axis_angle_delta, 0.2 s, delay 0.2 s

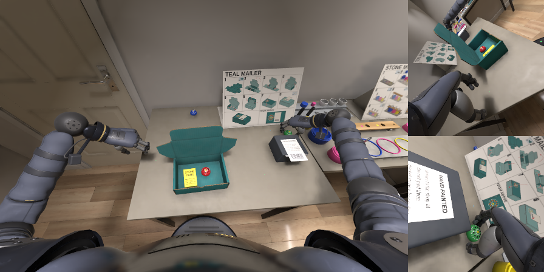R 593 -468 16, 11 -8 -99, 63 77 0, 48, tips 15 15 124, 23 78 126, 6 78 126, -10 40 66, -21 39 60. L 417 281 114, 14 1 -99, -11 99 -1, 58, tips 15 -10 125, 24 -83 125, 6 -83 125, -10 -40 66, -22 -39 60. Base. Head 0 53. Camera 125 0 605, 60 0 -80, 0 -100 0

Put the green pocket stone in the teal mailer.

right position: 0.0 0.0 -0.1; rotation: -0.75 0.18 -0.63 0.1; gripper: 3.5; thumb: 0.0 0.6 0.0; index: 0.0 -0.7 0.0; middle: 0.0 -0.9 0.0; ring: 0.0 0.0 0.0; little: 0.1 0.0 0.0
left position: 0.0 0.0 0.0; gripper: 5.8; thumb: 0.0 0.0 0.0; index: 0.0 0.0 0.0; middle: 0.0 0.0 0.0; ring: 0.0 0.0 -0.1; little: 0.0 0.0 0.0
base: 0.0 0.0 0.0
head: 0.1 0.0
